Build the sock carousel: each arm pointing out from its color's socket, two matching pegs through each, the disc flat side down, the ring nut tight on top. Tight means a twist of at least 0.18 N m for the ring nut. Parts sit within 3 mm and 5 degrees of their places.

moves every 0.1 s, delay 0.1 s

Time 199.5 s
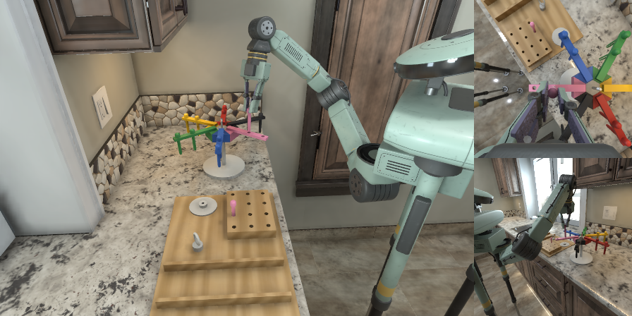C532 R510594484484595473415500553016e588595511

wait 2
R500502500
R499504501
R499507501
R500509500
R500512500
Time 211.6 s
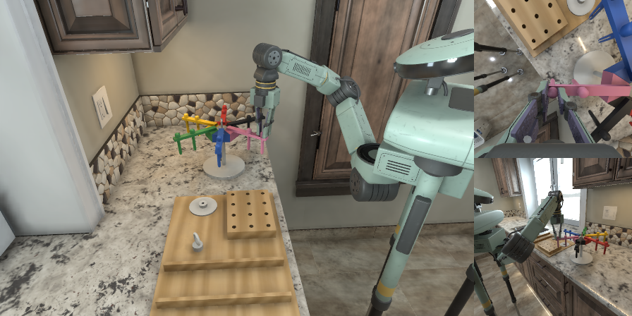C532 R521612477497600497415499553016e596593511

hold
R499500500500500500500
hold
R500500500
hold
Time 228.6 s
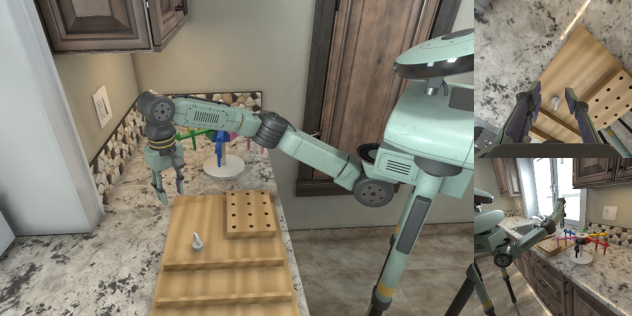C532 R453627409500600500575500566043e523601455

R501504497500498500500
hold
hold
hold
B497500500
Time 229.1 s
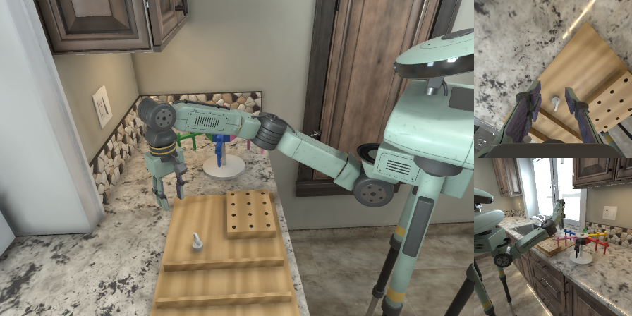C532 R453628408500600500574500568043e522602455

B486501500
B471503500
R502498498 B459505500
B456506500
B462505500
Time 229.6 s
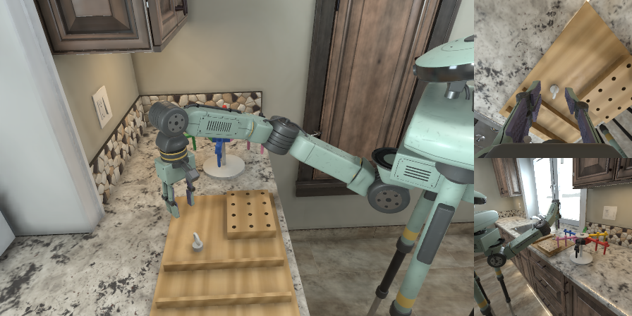C532 R465627398500600500574500568043e534602444

B477502500
hold
hold
hold
hold
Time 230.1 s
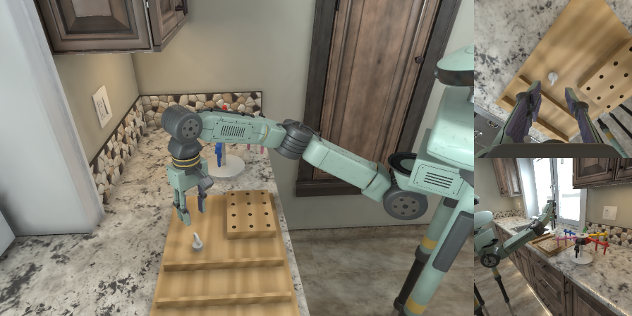C532 R469628394500600500574500568043e539602441

hold
hold
hold
R500505500500496500500
R501510499500492500500
R501516500500488500500
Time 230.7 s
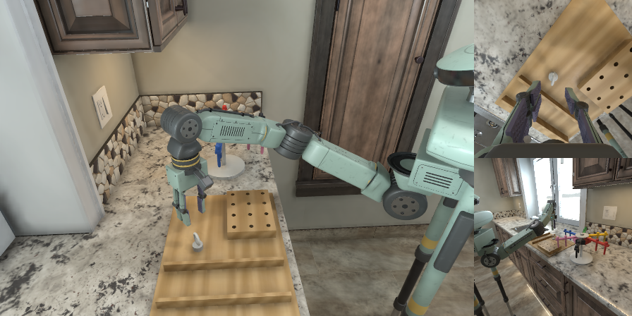C532 R470629394500600500571500571043e538603442

R501518500500486500500
R501519499500484500500
R501518499500483500500
R500516500500486500500
R500513500500490499500
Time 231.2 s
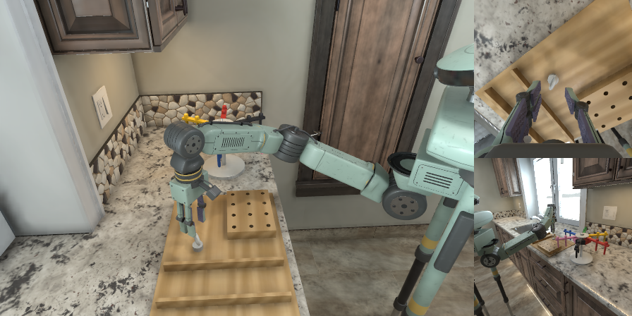C532 R470639394500600500548500588043e537609446

R500509500500494499500
R500505500500497500500
R500503500
R500502500
Re501497501
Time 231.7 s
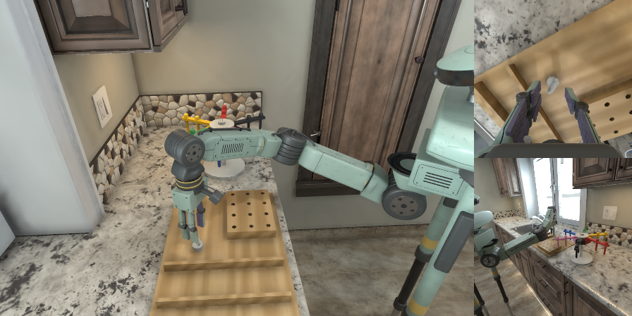C532 R470643394500600500541500591043e537611447

hold
hold
hold
R500511500
R500522500
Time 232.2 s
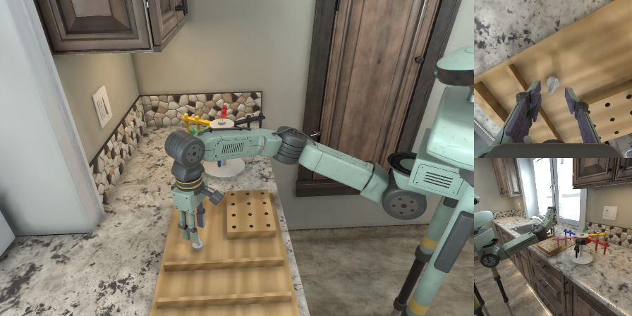C532 R470643394500600500541500591043e537611447

R499529501
R499528501
R500521500
R500512500
R500506500e501500502
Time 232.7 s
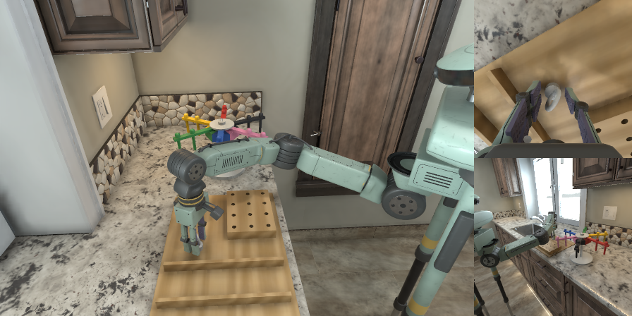C532 R470656394500600500541500591043e536618451

hold
hold
hold
R500500500500500500477
hold
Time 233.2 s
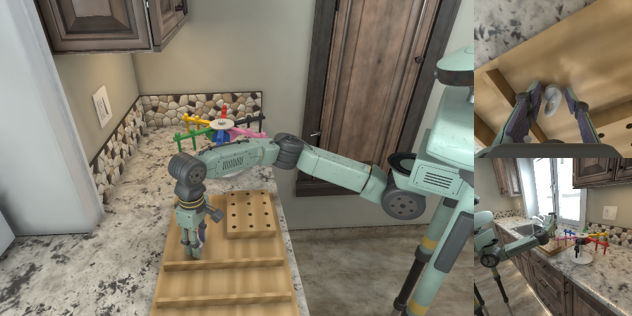C532 R470657394500600500541500591043e537618451

hold
hold
hold
hold
hold
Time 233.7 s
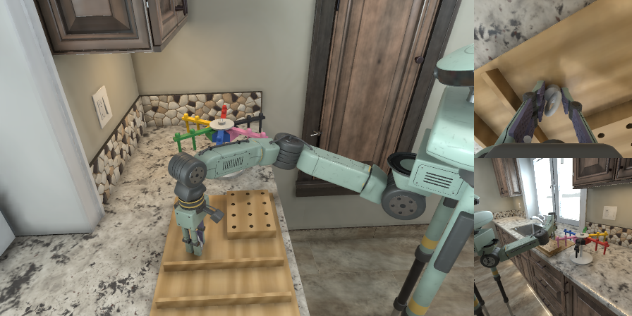C532 R470657394500600500541500591028e537618451

hold
R500498500500500500490
R500493500
R500486500
R500483500
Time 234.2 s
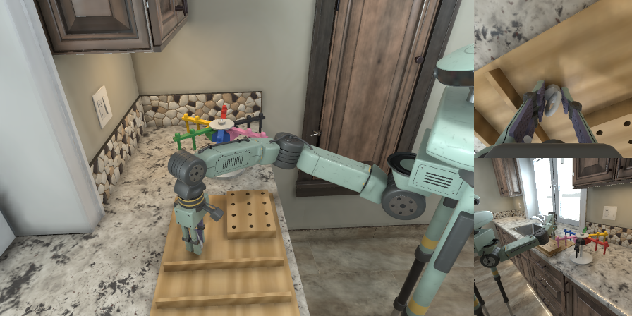C532 R470654394500600500541500591028e537616450

R500484500
R500490499
hold
R500500500
hold
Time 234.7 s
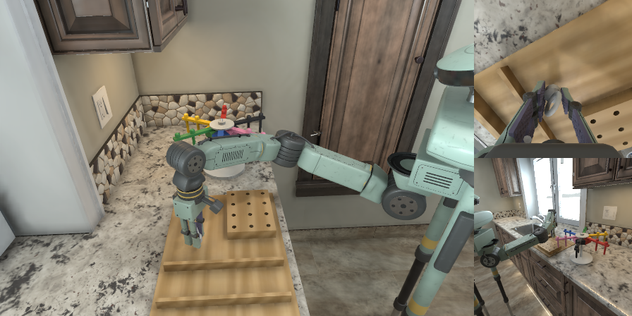C532 R470650394500600500541500591028e537614449

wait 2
R505495507500495500500
R511490516500488500500
R517484524499482501500e514489528
R519482528499479501500e519481531
R521480530500476500500e520483530
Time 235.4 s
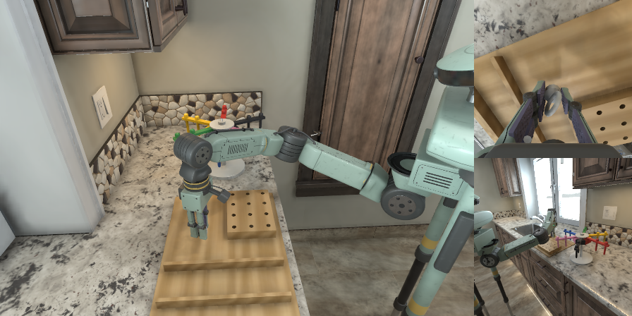C532 R475645401499600499522501597028e543610459

R522480531500473500500e519491529
R521481530500473500500e518496527
R520481529501473500500
R520481528501473501500e518494522
R519482527501474501500e524487522
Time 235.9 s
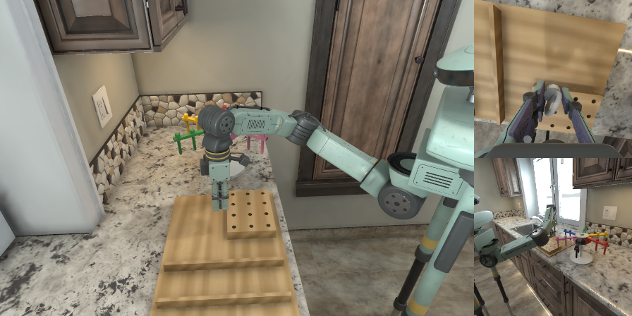C532 R488634417497600499473500596028e554606473

R519482528501473501500e523488520
R519482527501473500500e519496518
R518483527501473500500e519497517
R518483527501473501500e524490517
R519482527502473502500e524492517
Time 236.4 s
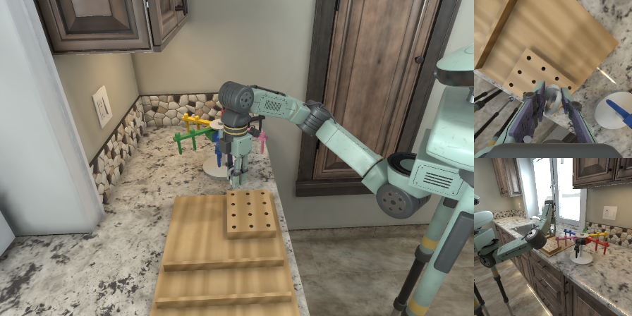C532 R499624431496600499429498571028e567602483

R519482527502473501500e524492515
R518483528502473501500e526491514
R519482528501473501500e523495513
R520481528502473501500e522498513
R520482529502474501500e526493511
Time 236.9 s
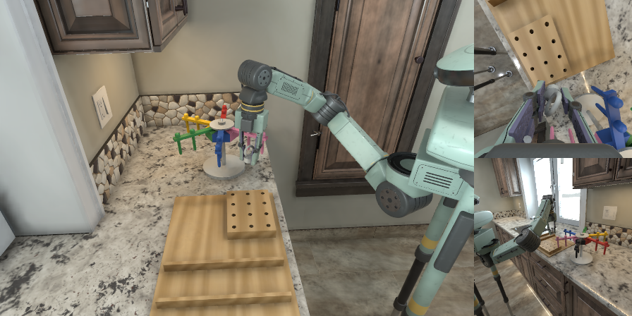C532 R510614446493600499404494527028e580599491

R521481530502474502500e532487510
R521480530502474502500e534486508
R520481528502476501500e532486505
R518483526502480501500e529488503
R514486520502485501500e522490501
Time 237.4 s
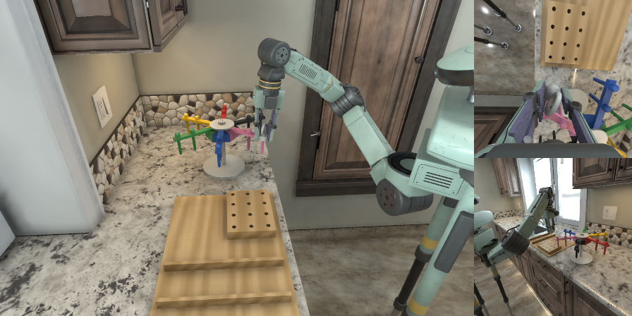C532 R522604461490600498402490480028e598592494

R508492512501491501500e513494500
R503497506501496500500e506497500
Re502499500
hold
R500500500500500500500
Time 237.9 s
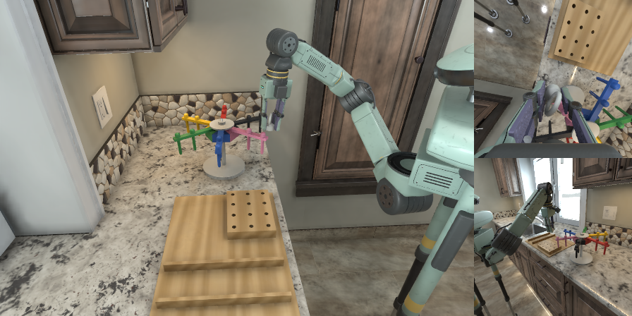C532 R525601466490599499406490469028e602590494

B501500500
B508499500
B520498500
B534497500
R498502501 B547496501
B555495501
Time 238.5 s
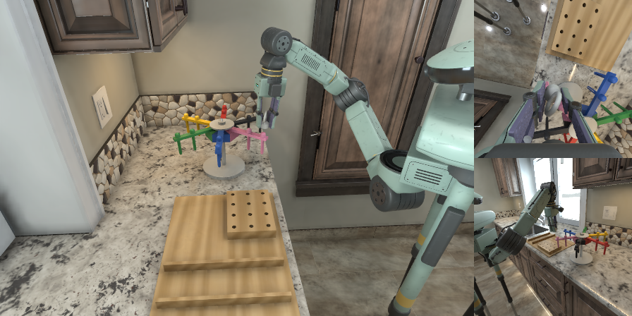C532 R517601473489599499406490469028e591590503

B559495501
B559495501
B558495501
B551495500
B541496500
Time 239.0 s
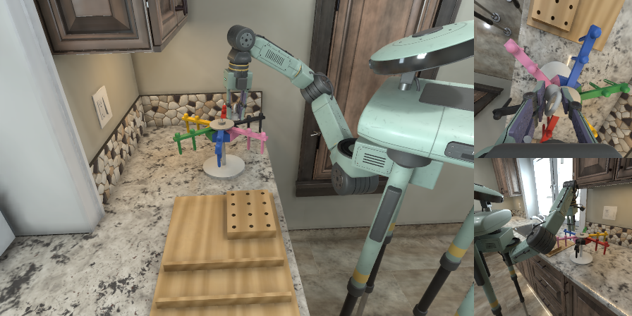C532 R492601492490599499406490468028e566590522

B527498500
B513499500
hold
hold
hold
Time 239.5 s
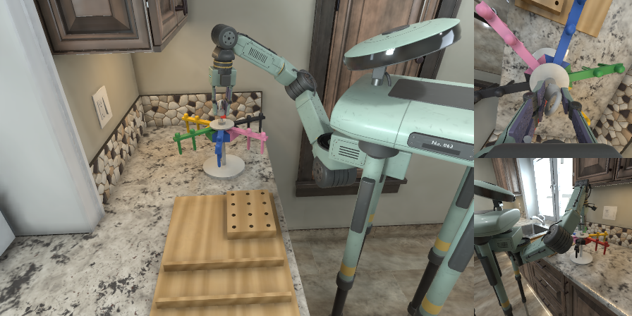C532 R485601499490599499406490468028e561590527

hold
hold
hold
R500503501500500498500
R499506501501500496500e499496497
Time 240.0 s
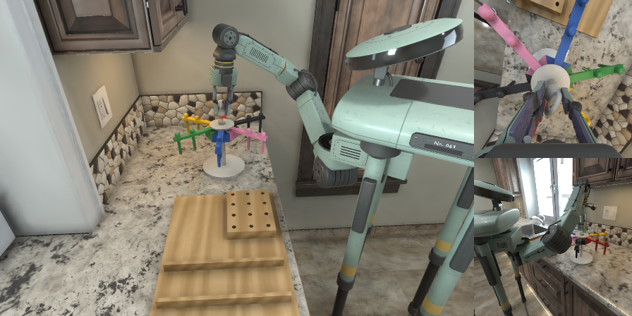C532 R485601499490599499406490468028e561590527

R498506501501500496500e500494496
R499504500e500496497
R500503500500500499500e500498499
R500502501500500499500
hold
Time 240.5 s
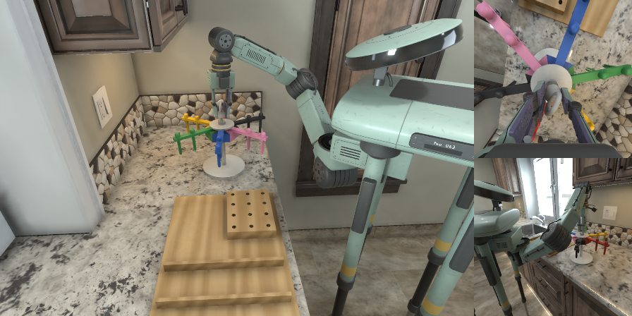C532 R484604499495600499405495468028e560588526

R500500500
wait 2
R500500499
hold
R500501499
hold
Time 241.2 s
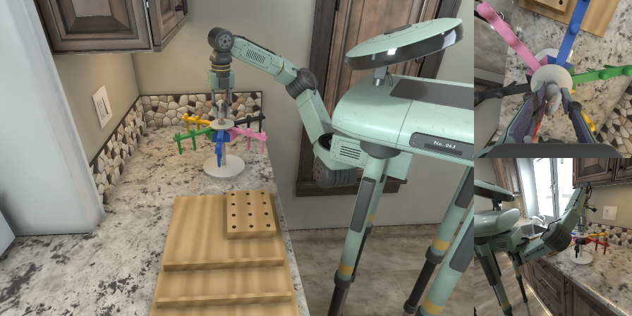C532 R484604499495600499405495468028e560589526

R500502500500500499500
R500502500
R500502500500500499500
R500502500500500498500
R500503500501500498500e500497498
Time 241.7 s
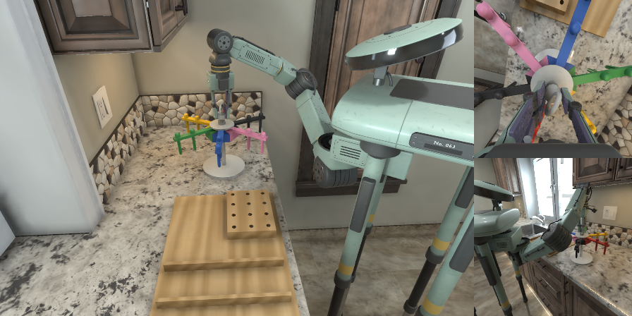C532 R484605499498600499405498468028e560589526

R500503500e501497498
R500503500500500499500e500498498
R500503500500500498500
R499503500
R500502500
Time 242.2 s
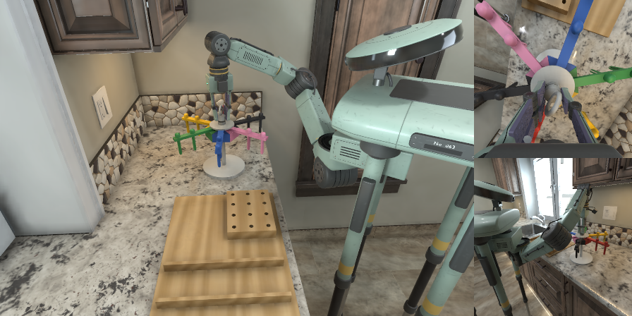C532 R484607499500600500405500468028e559588525

hold
hold
R500500500500522500500e507490496
R500500500500544500500
R500500500500553500500e506492496
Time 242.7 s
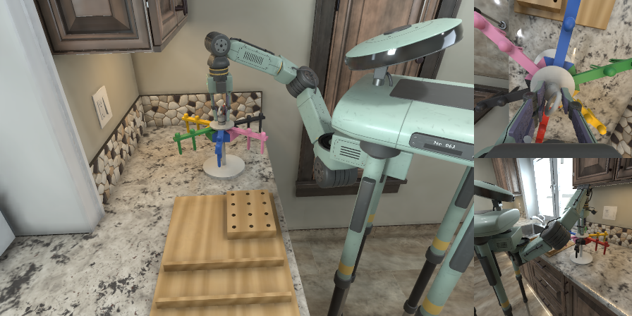C532 R484607499500600500400500499028e562584523

R500500500500554500500e500500499
R500500500500553500500e499501500
R500500500500554500500e500500500
R500500500500553500500e500501501
R500500500500552500500e500501500
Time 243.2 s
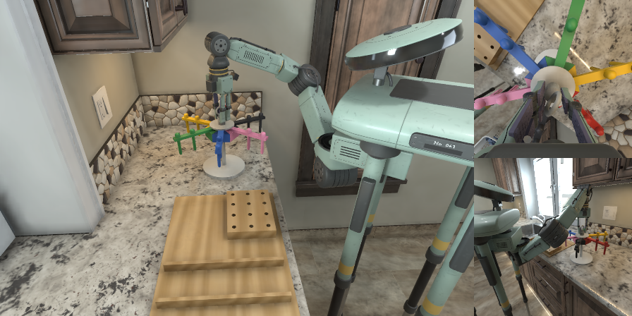C532 R484607499500600500446500584028e562584523

R500500500500553500500e500500500
R500500500500554500500e500500500
R500500500500553500500e500500500
R500500500500554500500e500500500
R499500500500553500500e500500500
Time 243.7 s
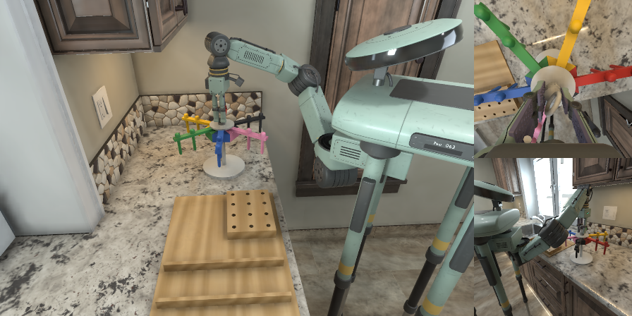C532 R484607499500600500541500591028e562584523

R499500500500553500500e499500500
R499500500501554500500e499500500
R499500500501554500500e499500500
R499500500500554500500e499500500
R499500500500554500500e500499499
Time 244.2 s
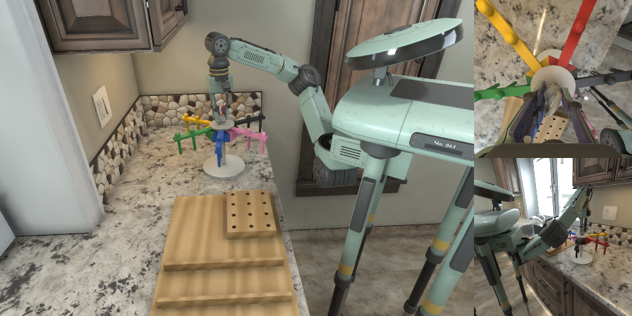C532 R484607499500600500599500514028e562585523

R499500500501553500500e500499499
R499500500501554500500e499500500
R499500500500553500500e499500500
R499500500500549500500e499500499
R499500500501532500500
